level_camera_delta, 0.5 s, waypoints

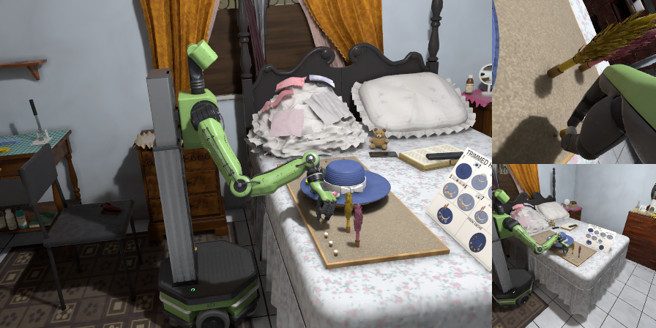R 233 808 1465, -26 95 -20, 61 0 -79, 3, tips 15 33 124, 16 58 125, 7 44 65, -10 43 58. Base. Camera 872, -3 36 93, 100 7 0

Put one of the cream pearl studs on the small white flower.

R515450581499460500497t501510497i501491497m500501499r500500499 B500500500
